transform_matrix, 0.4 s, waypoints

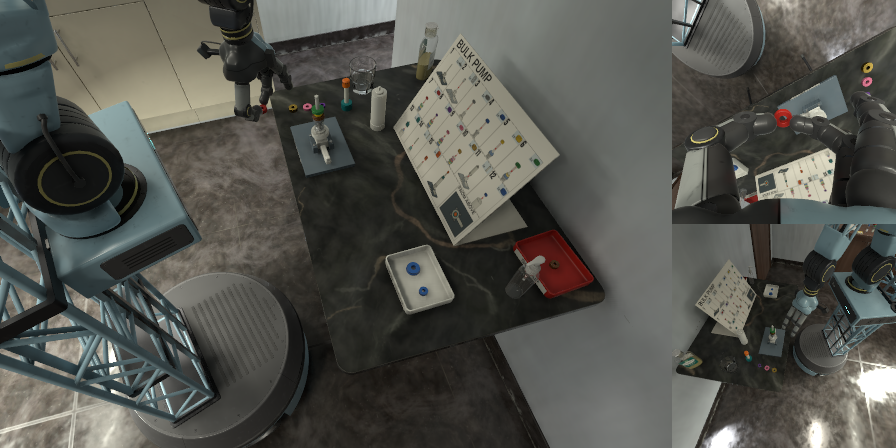R 423 151 961, 5 0 -100, 77 64 4, 15, tips 0 -21 158, 30 95 176, 0 17 161, -30 95 177. Camera 202 -561 1551, 27 48 -83, 84 -54 -4
matrix: -0.642 0.765 0.049 0.423 0.766 0.642 0.004 0.151 -0.028 0.040 -0.999 0.961; gripper: 0.015; thumb: 0.000 -0.021 0.158; index: 0.030 0.095 0.176; middle: 0.000 0.017 0.161; ring: -0.030 0.095 0.177

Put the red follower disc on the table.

matrix: -0.407 0.911 0.069 0.477 0.913 0.408 0.000 0.062 -0.028 0.063 -0.998 0.969; gripper: 0.000; thumb: 0.000 -0.017 0.156; index: 0.030 0.094 0.176; middle: 0.000 0.010 0.157
